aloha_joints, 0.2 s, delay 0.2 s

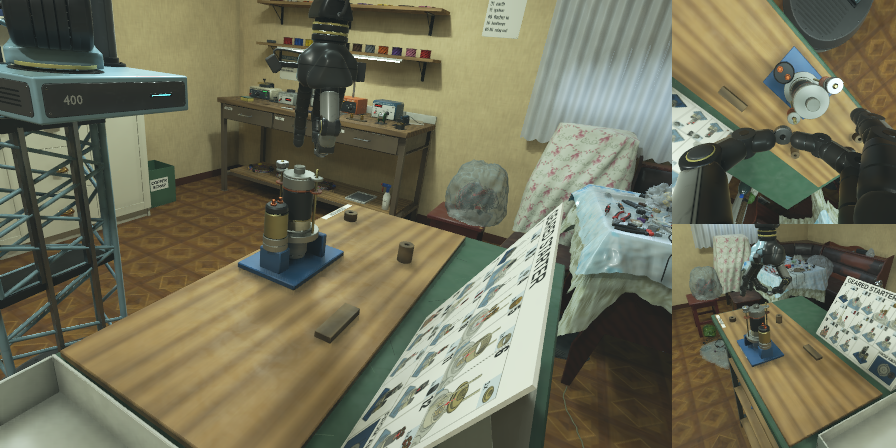R joints 33 36 55 120 -42 46 -77, 601 98 266, 1 -1 -100, -57 82 -1, 17, tips 0 -22 158, 30 95 176, 0 18 160, -30 95 176. Torso joints 629. Base. Camera 913 -564 426, -35 86 -38, 91 41 10
[0.582, 0.620, 0.957, 2.094, -0.737, 0.799, -1.345, 0.11, 0.000, -0.022, 0.158, 0.030, 0.095, 0.176, 0.000, 0.018, 0.160, -0.030, 0.095, 0.176, 0.629, 0.000, 0.000, 0.000]

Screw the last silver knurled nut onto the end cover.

[0.594, 0.668, 1.015, 2.114, -0.819, 0.815, -1.518, 0.01, 0.000, -0.017, 0.155, 0.030, 0.096, 0.175, 0.000, 0.010, 0.157, -0.030, 0.096, 0.176, 0.629, 0.000, 0.000, 0.000]
